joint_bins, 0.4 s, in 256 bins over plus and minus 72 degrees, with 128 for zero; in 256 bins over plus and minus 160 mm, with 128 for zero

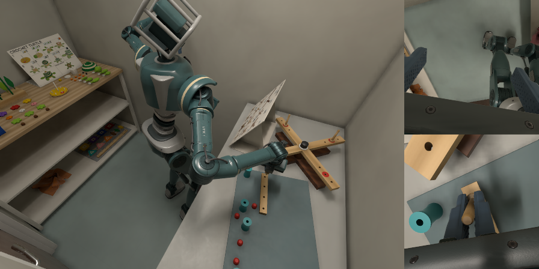R joints 101 131 -112 116 -90 67 -42, 210 -527 93, 28 14 -95, 44 -90 0, 9. L joints 154 85 -119 125 -65 115 -136, 284 362 351, 1 1 -100, -1 -100 -1, 110. Torso joints 432. Base. Camera -358 -762 865, 43 56 -71, 79 -61 0

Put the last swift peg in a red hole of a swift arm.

131 110 141 107 135 140 137 0 128 128 128 128 128 128 128 255 128 128 128 128
